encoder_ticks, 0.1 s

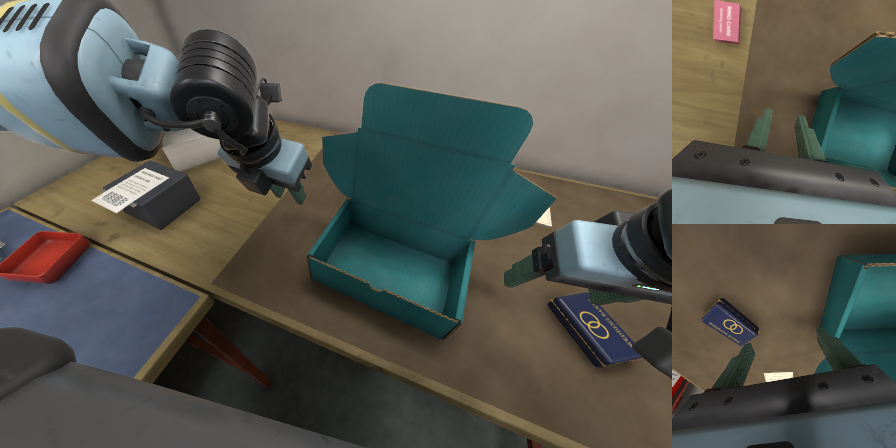R joints 139 55 -90 135 -91 92 -98, 422 -219 114, 28 -5 -96, 4 100 -4, 86. L joints 143 45 -100 119 -95 77 -116, 516 168 113, 36 -8 -93, -20 -98 0, 33. Torso joints 318. Base. Head 13 48. Camera 218 17 396, 65 15 -75, 22 -98 0
3634,2673,1020,3588,1017,3099,935,86,3673,2563,913,3404,969,2924,725,33,318,0,0,2048,2193,2598

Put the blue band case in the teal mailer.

3627,2770,1027,3514,1105,3117,618,90,3661,2564,910,3295,1002,2929,633,69,319,0,0,2048,2193,2598
